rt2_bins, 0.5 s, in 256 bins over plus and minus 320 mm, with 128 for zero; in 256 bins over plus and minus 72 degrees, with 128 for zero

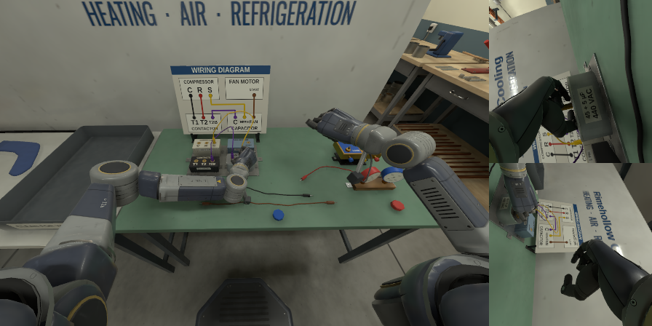R 549 -258 240, 79 -6 -61, 35 86 37, 15, tips 17 26 106, 17 68 108, 6 44 75, -10 40 66, -21 39 59. L 607 5 65, 81 42 -42, -51 85 -14, 10, tips 16 -29 106, 17 -65 108, 7 -43 70, -10 -42 60, -22 -41 54. Base. Camera 112 -3 570, 67 -2 -74, -2 -100 0

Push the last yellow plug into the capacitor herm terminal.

0 128 128 128 128 128 128 214 128 128 128 128 128 128 128 128 128 128 128 128 128 128 128 128 129 131 138 138 123 228 128 128 128 128 128 128 128 128 129 128 129 130 128 128 130 128 128 128
